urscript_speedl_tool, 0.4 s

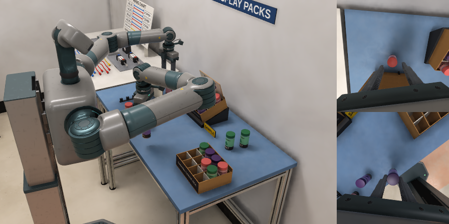R -110 886 1337, 0 100 0, -33 0 -94, 41. L -1 893 1849, -1 100 0, 65 0 -76, 66. Base. Camera 1025, 0 53 85, 100 0 0

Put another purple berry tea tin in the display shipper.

speedl(in_tool([0.166, 0.101, -0.077, 0.00, 0.00, 0.00]), a=5) # right
rq_move(189) # right
speedl(in_tool([0.000, 0.000, 0.000, 0.00, 0.00, 0.00]), a=5) # left
rq_move(123) # left
set_base([0.000, 0.000, 0.000])
